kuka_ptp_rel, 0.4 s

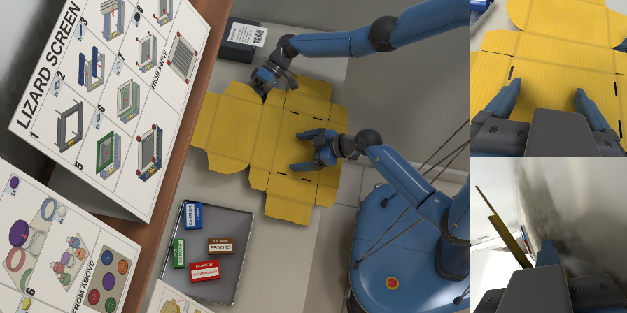R joints 8 35 30 73 -64 -18, 670 -103 897, 40 81 -43, -18 -38 -91, 0. L joints -39 -9 101 -41 -52 53, 491 29 918, 81 0 -58, 0 -100 0, 94. Torso joints 777. Base. Camera 428 880 2506, 13 -44 -89, -97 -23 -3

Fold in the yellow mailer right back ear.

R: PTP_REL {A1 -0.04, A2 0.57, A3 -1.17, A4 0.24, A5 0.20, A6 -0.56}
R: GRIP(0.1)
L: PTP_REL {A1 0.19, A2 0.76, A3 -5.30, A4 -2.87, A5 3.71, A6 3.97}
